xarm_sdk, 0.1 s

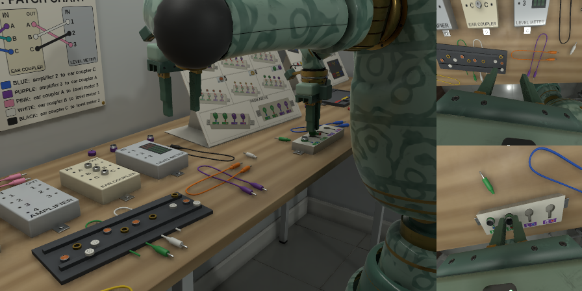R 365 -20 51, -7 0 -100, 25 -97 -2, 16. L 311 422 189, -1 0 -100, 0 -100 0, 50. Base. Camera -366 832 405, 76 -55 -35, -59 -81 0
right.set_servo_cartesian([365.5, -20.2, 51.2, -178.8, 3.7, 14.5])
right.set_gripper_position(121)
left.set_servo_cartesian([311.4, 421.7, 189.4, -180.0, 0.7, 0.0])
left.set_gripper_position(383)
base.move(0.0, 0.0, 0.0)

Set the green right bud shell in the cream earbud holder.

right.set_servo_cartesian([365.8, -19.5, 47.5, -178.9, 6.2, 14.9])
right.set_gripper_position(83)
left.set_servo_cartesian([311.7, 421.6, 189.4, -180.0, 0.7, 0.0])
base.move(0.0, 0.1, 0.0)
